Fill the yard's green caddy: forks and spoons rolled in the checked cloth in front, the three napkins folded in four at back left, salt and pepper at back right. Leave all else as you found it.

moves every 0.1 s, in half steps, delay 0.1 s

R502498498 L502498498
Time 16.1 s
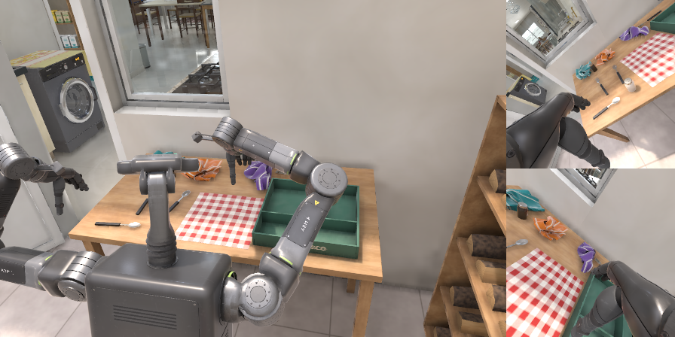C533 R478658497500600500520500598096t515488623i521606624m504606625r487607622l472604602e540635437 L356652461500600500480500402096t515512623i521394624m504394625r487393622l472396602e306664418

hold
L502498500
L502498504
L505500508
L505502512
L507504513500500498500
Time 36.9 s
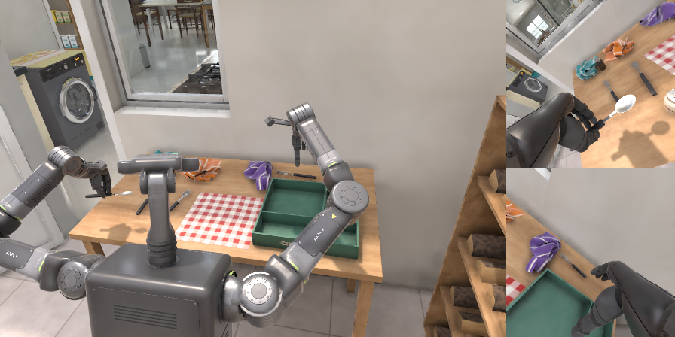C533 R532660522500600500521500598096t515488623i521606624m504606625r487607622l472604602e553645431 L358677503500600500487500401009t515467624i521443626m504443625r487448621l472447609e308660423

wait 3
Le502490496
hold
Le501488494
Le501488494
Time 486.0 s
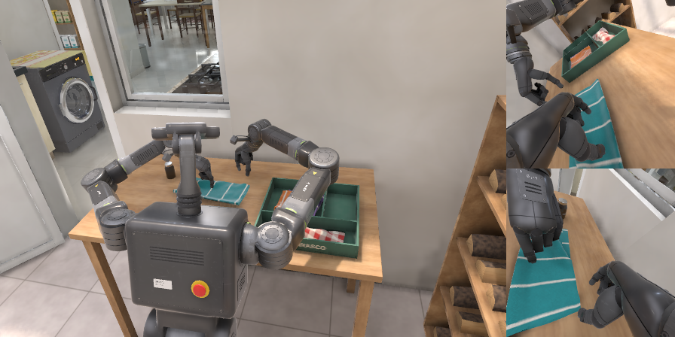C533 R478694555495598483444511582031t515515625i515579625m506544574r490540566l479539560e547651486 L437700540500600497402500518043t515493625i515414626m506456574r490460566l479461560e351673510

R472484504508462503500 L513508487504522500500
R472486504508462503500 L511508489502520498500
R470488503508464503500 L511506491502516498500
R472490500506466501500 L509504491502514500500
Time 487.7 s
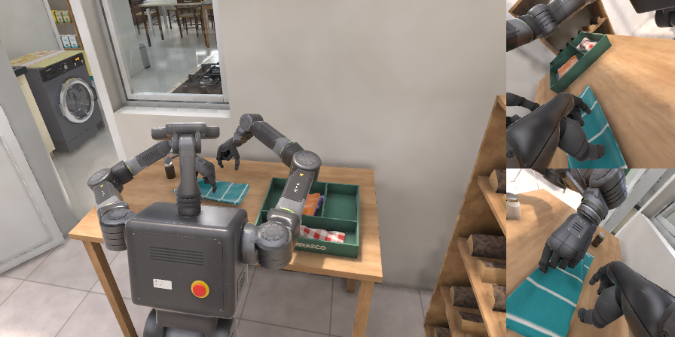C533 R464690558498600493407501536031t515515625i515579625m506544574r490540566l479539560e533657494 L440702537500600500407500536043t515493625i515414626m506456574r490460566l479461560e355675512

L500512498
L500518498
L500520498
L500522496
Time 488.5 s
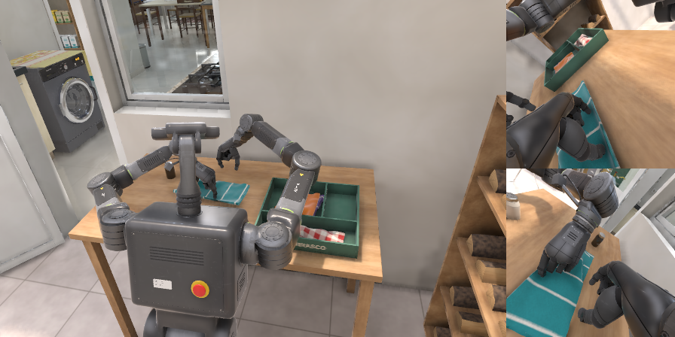C533 R464690558498600493407501537031t515515625i515579625m506544574r490540566l479539560e533657494 L440709537500600500407500536043t515493625i515414626m506456574r490460566l479461560e354678511

L502502498500502502500
Lt500498500i500502500
Lt500495500i500504500l500500499
Lt501487499i501512499m500500497r500500498l500500498
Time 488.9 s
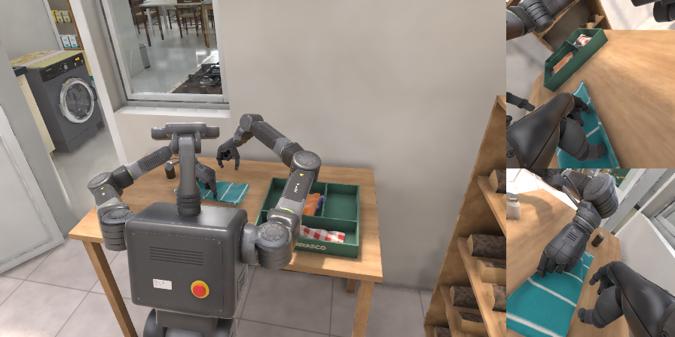C533 R464690558498600493407501537031t515515625i515579625m506544574r490540566l479539560e533657494 L440709537500600500407500537042t515492625i515414626m506456574r490460566l479461560e354678511

Lt501480498i501520498r500500497l501500497
Lt502479497i502521497m500500497
Lt501485498i501514498m500500497r500500497l501499497
L500500498t500493499l500500498
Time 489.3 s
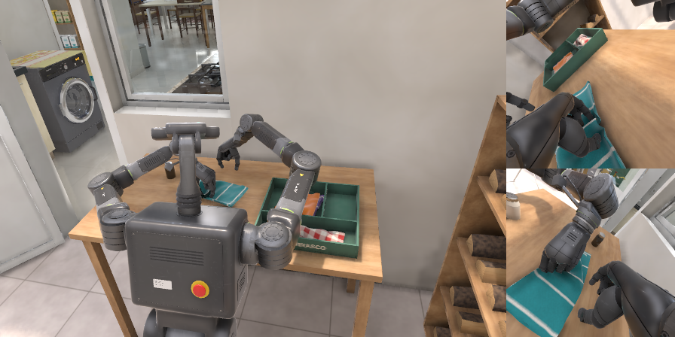C533 R464690558498600493407501537031t515515625i515579625m506544574r490540566l479539560e533657494 L440710537500600500407500537009t516470622i517436623m506456571r490460563l479460557e354679511

Lt500502501i500498501m500500499r500500499l500500499
Lt500511502i499490502m500500502r500500502l500500502
Lt499516502i498485502m500501504r500501503l500500502
Lt499515502i498485502r500500502
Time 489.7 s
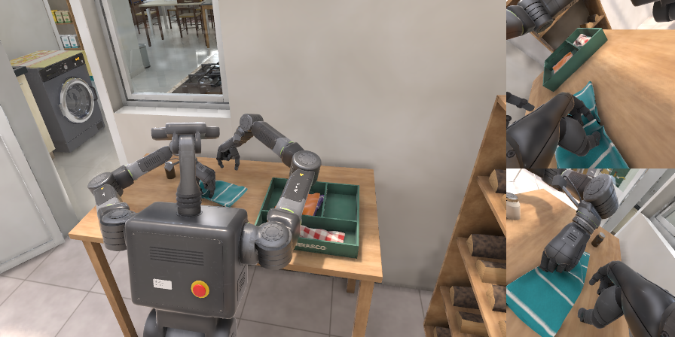C533 R464690558498600493407501536031t515515625i515579625m506544574r490540566l479539560e533657494 L440709537500600500407500537014t516474623i516432624m506456571r490460563l479460557e354678511

Lt499512501i498488501m500500502r500500502l500500502
Lt500508500i499491501m500499502
Lr500500502
Lt500498500i501500500m500500501l500501501
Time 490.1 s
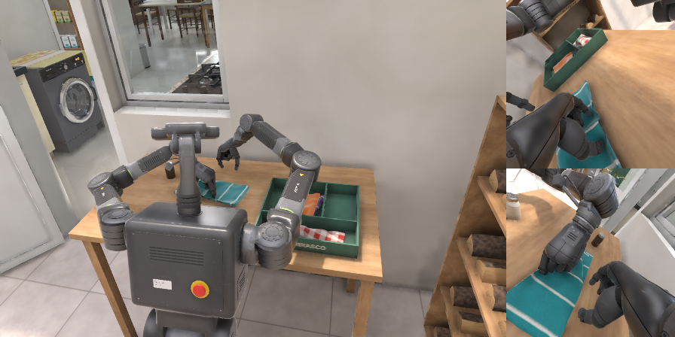C533 R464690558498600493407501537031t515515625i515579625m506544574r490540566l479539560e533657494 L440709537500600500407500537035t515489624i514420626m506456574r490460565l479460559e354678511

Lt500488499i501507499m500500499r500499500
Lt501480498i502516498m500500497r500500497l500500498
Lt502476496i502521497l501500497
Lt502481496i502518496m500500497r500500497
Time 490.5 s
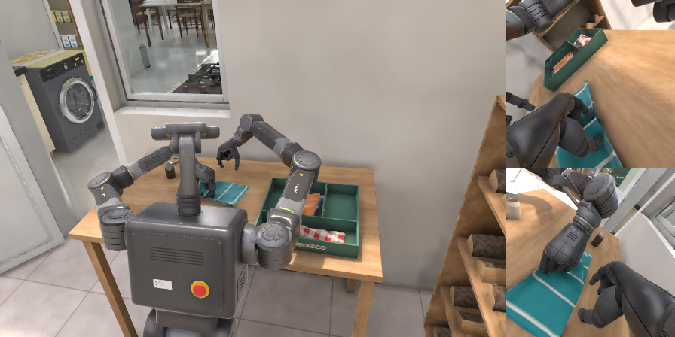C533 R464690558498600493407501537031t515515625i515579625m506544574r490540566l479539560e533657494 L440709537500600500407500537017t515475623i516429624m506456573r490460564l478461558e354678511

Lt501490498i501510498m500500497r500500497l501499497
Lt500499501i500501501m500500497r500500497
Lt499503502i499497502r500500498l500500499
Lt499508502i499493502m500500502r500500502l500500501
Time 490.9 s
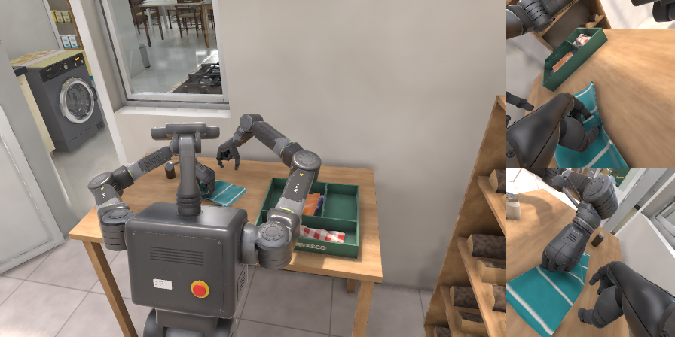C533 R464690558498600493407501536031t515515625i515579625m506544574r490540566l479539560e533657494 L440710537500600500407500537000t516462621i517442623m506456569r491460561l479460555e354679511

Lt499513502i498489502m500500505r499499504
Lt499513502i498488502m500500505r499500504l500500502
Lt499511502i498489502m500500502r500500503
Lt500508501i499491501m500500501r500500502l500500502
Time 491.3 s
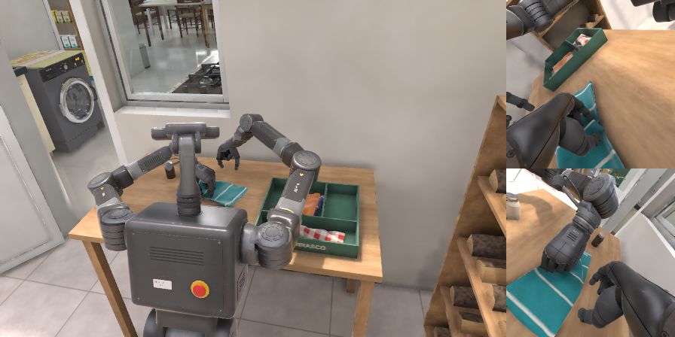C533 R464690558498600493407501537031t515515625i515579625m506544574r490540566l479539560e533657494 L440709537500600500407500537017t515476624i515432625m506456574r490460565l479460557e354678511

Lt500506500i499493501
Lt500504500l500500502
Lt500496500i500501500
Lt501486498i501509498m500500499r500500498l501500500
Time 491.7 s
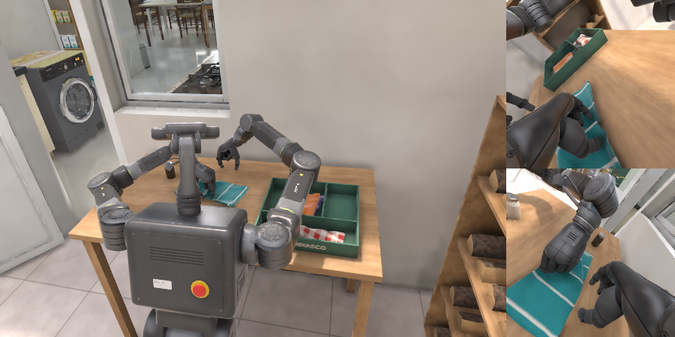C533 R464690558498600493407501537031t515515625i515579625m506544574r490540566l479539560e533657494 L440709537500600500407500537024t515481624i515428625m506456574r490460566l478460559e354678511

Lt501479496i502516497m500500497r500500497l501500497
Lt502479495i503518496
Lt502485496i502514496m500500497r500500497
Lt501492498m500500497r500500497l500500498
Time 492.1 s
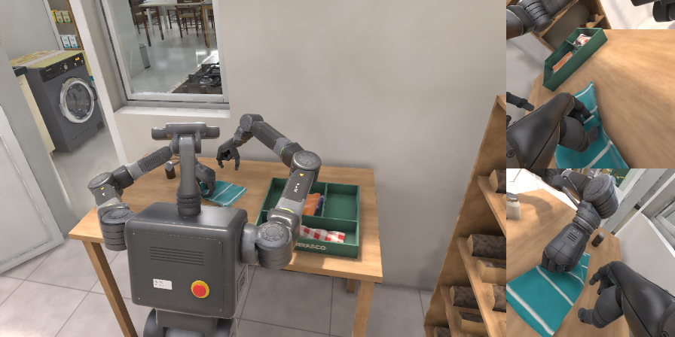C533 R464690558498600493407501536031t515515625i515579625m506544574r490540566l479539560e533657494 L440710537500600500407500537000t516459621i517444622m506456571r490460563l479460556e354679511

Lt501493498i501508498m500500497l500500498
Lm500500497r500500497l500499498
Lt501491497i501509497m500500497l500499498
Lt501490497i501510497m500500497r500499497l500499498
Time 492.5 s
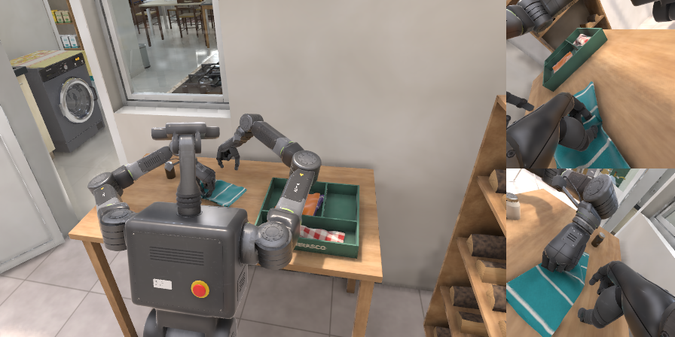C533 R464690558498600493407501536031t515515625i515579625m506544574r490540566l479539560e533657494 L440710537500600500407500537000t516459621i517444623m507456567r490460559l478459554e354679511

Lt501489496i501511496m500500497l500499498
Lt501489496r500499498l500499498
Lt501488496i502512496m500499498
Lr500499499
Li502512495
Lt501487495i502513495r499499499
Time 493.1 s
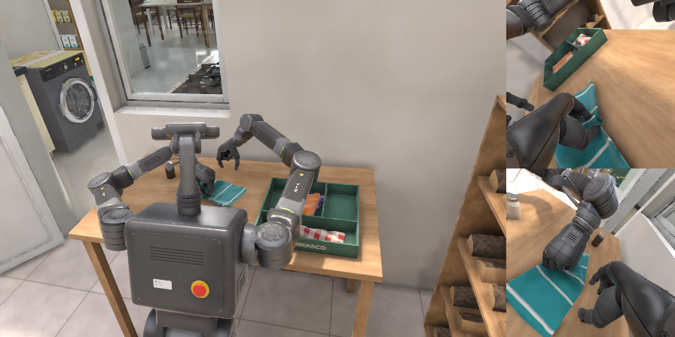C533 R464690558498600493407501537031t515515625i515579625m506544574r490540566l479539560e533657494 L440709537500600500407500537000t516459622i517444624m507455563r490458556l478458551e354678511

Lt501486495r499499499
hold
hold
Li502514495r500499500
Li502514494
Li502515494
Lt502485494
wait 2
R494500501 L502496498504500498500
R484502501 L502492498508500497500
R476504502e479498508 L500486496512500495500
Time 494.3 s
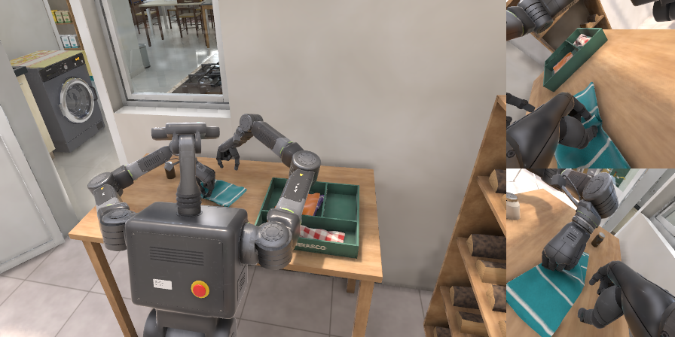C533 R463690558498600493407501537032t515515625i515579625m506544574r490540566l479539560e533657494 L440709537500600501407500537000t515459622i516444624m507455563r490457556l478458551e354678511

R470506501e477498508 L500480496514498495500
R468508497e479502508 L500478496516500495500
R463514495500500502500e477508508 L502478496516500495500e485488493
R463518491 L500480496515500493500
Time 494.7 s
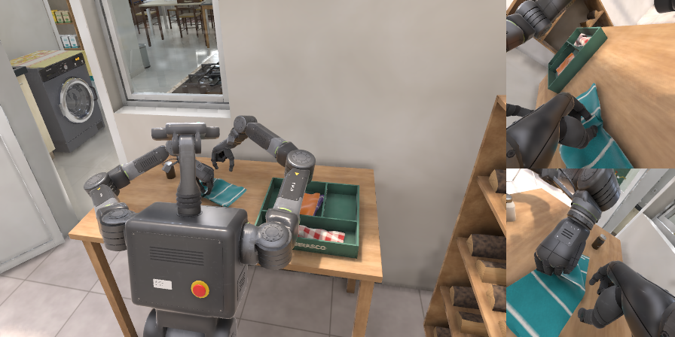C533 R457692558498600493407501536032t515515625i515579625m506544574r490540566l479539560e529657495 L440706537504599510407500537000t515459622i516444624m507455563r490457556l478458551e352678510

R463520489 L500480496515500493500
R465528485 L500484496514500495500
R471530484 L502486498510500497500
R479534486
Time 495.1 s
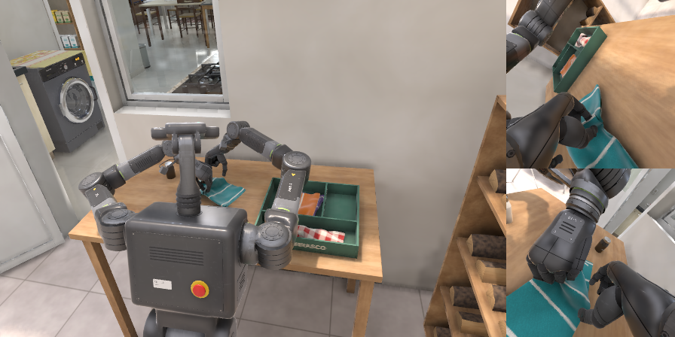C533 R449698556497600493407500536032t515515625i515579625m506544574r490540566l479539560e526660497 L440703537508598520407500537000t515459622i516444624m507455563r490457556l478458551e348676508

R485536485 L502494498
R489534487500502502500
R493532491
R497526492
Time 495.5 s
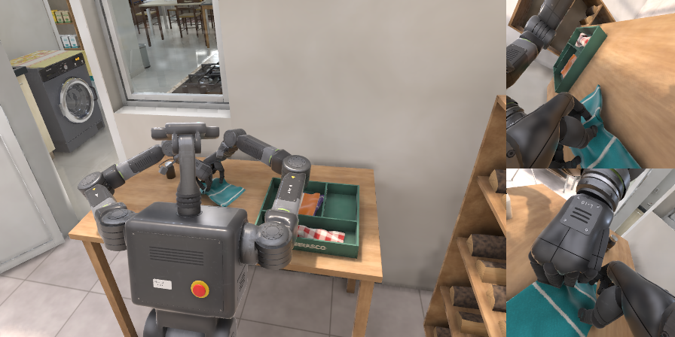C533 R446704554496600493407499537032t515515625i515579625m506544574r490540566l479539560e527664497 L440702537508598521407500537000t515459622i516444624m507455563r490457556l478458551e348676508

R500520496
R500510496
R500504496
hold
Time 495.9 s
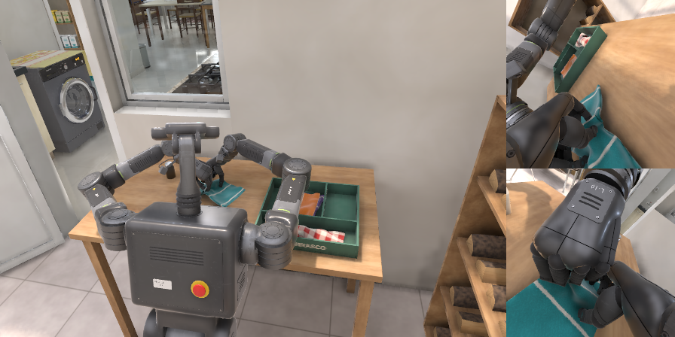C533 R446708554496600493407499537031t515515625i515579625m506544574r490540566l479539560e527665497 L440702537508598521407500537000t515459622i516444624m507455563r490457556l478458551e348676508

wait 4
R502502498
R502508496t500502500i500498500
Rt500507499i500496499
Rt500502500i500498500
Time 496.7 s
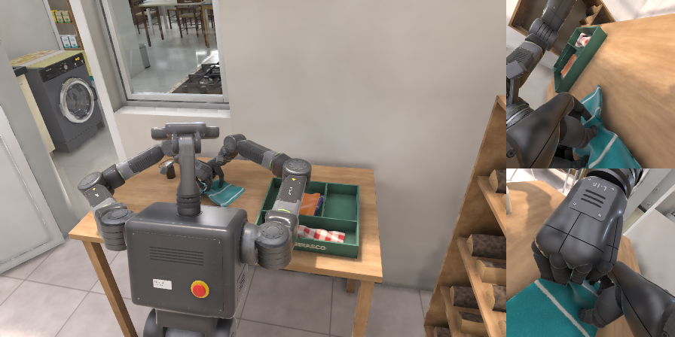C533 R446709553496600493407499537030t515516625i515578625m506544574r490540566l479539560e527666497 L440702537508598521407500537000t515459622i516444624m507455563r490457556l478458551e348676508

Rt500504500i500497500
Rt501509499i501491499m500500498r500500498l500500498
Rt501517497i501484497m501500497r500500497
Rt502520495i502481495m501500497l501500497
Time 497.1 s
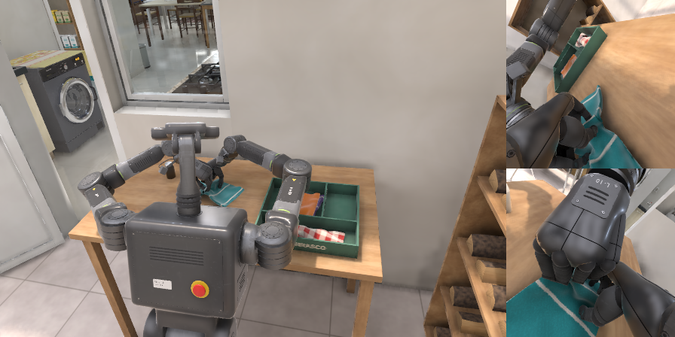C533 R446709553496600493407499537019t515524624i516571625m506544573r490540565l479539559e527666497 L440702537508598521407500537000t515458622i516444624m507455563r490457556l478458551e348676508

Rt501515496i501486497m500500497r500500497
Rt501510498i501491499m500500497r500500497l501501498
Rt500501501i500499501m500500497l501500498
Rt500502500i500497500m500500497r500500497l500500498
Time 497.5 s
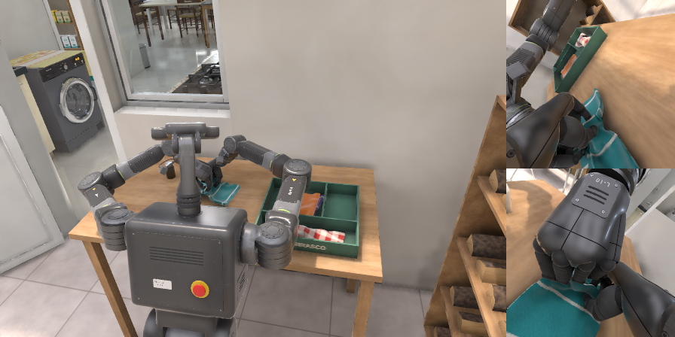C533 R446709553496600493407499537000t517540620i517556622m506544569r490540562l479540556e527666497 L440702537508598521407500537000t515458622i516444624m507455563r490457556l478458551e348676508

Rt499500501i499499501m500500497l500500498
Ri499500501m500500497r500501497l500500498
Rt499499501i499501501m500500497l500501498
Rt500503500i500497499m500501498
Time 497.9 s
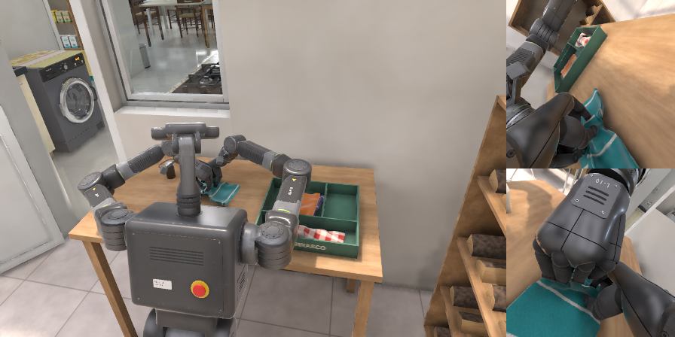C533 R446709553496600493407499537000t516539622i516556623m507544565r490540559l479540553e527666497 L440702537508598521407500537000t515459622i516444624m507455563r490457556l478458551e348676508

Rt500501500i500499500r500501499l500501499
Rt500506498i501494498r499502499
Rt501512495i502488495
Rt501513495i502487495l500501499
Rr500501499
Rm500500499
Rt501513495
Ri502487495
Rt501514495
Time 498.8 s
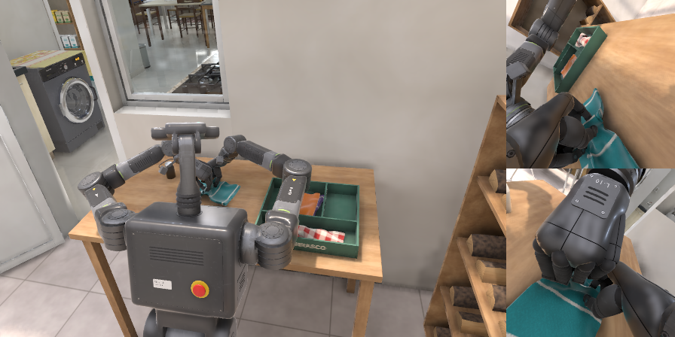C533 R446709553496600493407499537000t516541622i516555624m507545562r490543556l478542551e527666497 L440702537508598521407500537000t515459622i516444624m507455563r490457556l478458551e348676508

hold
Ri502486494
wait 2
R502484500e494488502 L502494496
R502470502e492482503 L502490496
R502460502e490478503 L500486496
R502460500 L500486496
